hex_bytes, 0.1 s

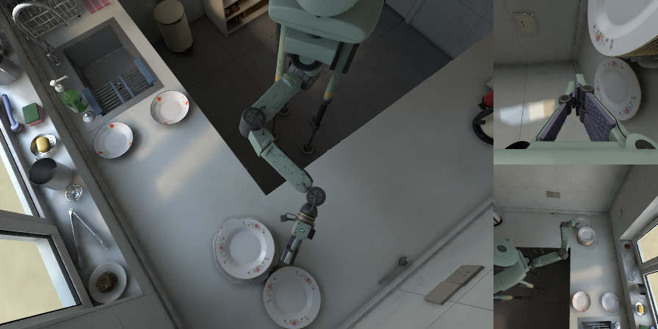R 99 1051 1, -41 31 -86, 13 95 27, 0. Base. Camera 2053, -4 95 32, 100 5 0

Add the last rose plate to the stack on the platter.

7F68057F1800800800FFF800800800
